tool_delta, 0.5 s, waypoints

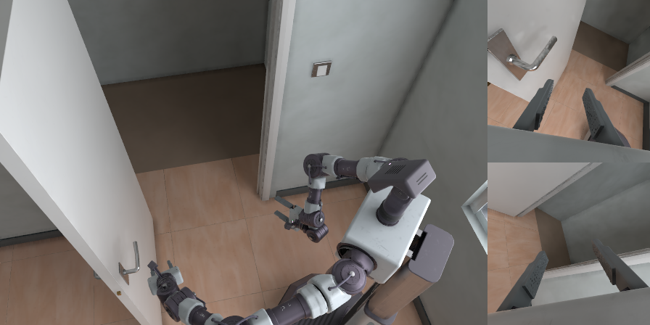R 174 1688 871, -70 25 67, -3 -95 31, 81. L -283 1492 516, -31 68 66, 90 0 43, 53. Camera 2555, 1 84 55, 100 -1 0

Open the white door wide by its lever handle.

R500500501500500500500 L499501493500500500518
